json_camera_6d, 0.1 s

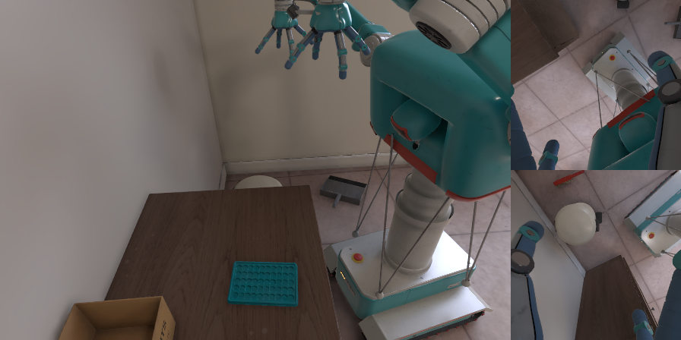R 101 -405 1041, 8 79 61, 26 57 -78, 126, tips 0 -70 124, 96 0 108, 0 69 124, -96 0 108. L 166 -244 704, 8 79 61, -26 -57 78, 126, tips 0 70 123, 96 0 108, 0 -70 124, -96 0 109. Camera 1278, -8 -79 -61
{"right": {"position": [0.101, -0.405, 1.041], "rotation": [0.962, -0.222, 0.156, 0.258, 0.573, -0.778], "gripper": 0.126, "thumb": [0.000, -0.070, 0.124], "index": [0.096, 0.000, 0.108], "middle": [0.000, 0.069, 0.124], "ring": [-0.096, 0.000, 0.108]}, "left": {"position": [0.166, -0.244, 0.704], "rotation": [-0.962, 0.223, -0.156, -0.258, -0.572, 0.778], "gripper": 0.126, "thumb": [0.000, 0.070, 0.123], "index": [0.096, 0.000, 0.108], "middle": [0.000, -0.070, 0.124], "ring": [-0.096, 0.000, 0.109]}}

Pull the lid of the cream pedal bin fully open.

{"right": {"position": [0.097, -0.396, 1.063], "rotation": [0.951, -0.257, 0.171, 0.292, 0.569, -0.768], "gripper": 0.105, "thumb": [0.000, -0.059, 0.124], "index": [0.096, 0.000, 0.109], "middle": [0.000, 0.058, 0.124], "ring": [-0.096, 0.000, 0.109]}, "left": {"position": [0.166, -0.244, 0.704], "rotation": [-0.962, 0.223, -0.156, -0.258, -0.571, 0.779], "gripper": 0.105, "thumb": [0.000, 0.059, 0.123], "index": [0.096, 0.000, 0.108], "middle": [0.000, -0.059, 0.124], "ring": [-0.096, 0.000, 0.108]}}
